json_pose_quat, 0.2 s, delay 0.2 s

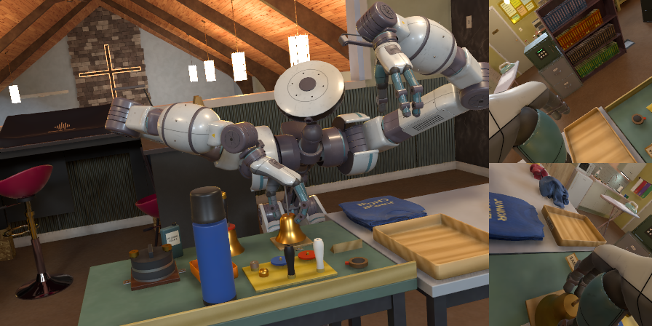R 616 -219 80, 1 0 -100, 69 72 1, 45, tips 20 24 153, 34 89 155, 9 91 155. L 718 60 343, 0 0 -100, -100 0 0, 119, tips 21 14 152, 30 -130 154, 6 -130 154. Base. Camera 1835 -536 483, -97 17 -19, 19 97 -11
{"right": {"position": [0.616, -0.219, 0.080], "rotation": [0.004, 0.375, 0.927, 0.003], "gripper": 0.045, "thumb": [0.020, 0.024, 0.153], "index": [0.034, 0.089, 0.155], "middle": [0.009, 0.091, 0.155]}, "left": {"position": [0.718, 0.060, 0.343], "rotation": [0.001, 0.707, -0.707, 0.000], "gripper": 0.119, "thumb": [0.021, 0.014, 0.152], "index": [0.030, -0.130, 0.154], "middle": [0.006, -0.130, 0.154]}, "base": [0.000, 0.000, 0.000]}

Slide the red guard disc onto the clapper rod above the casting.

{"right": {"gripper": 0.061, "thumb": [0.021, 0.016, 0.153], "index": [0.033, 0.098, 0.154], "middle": [0.009, 0.098, 0.154]}}
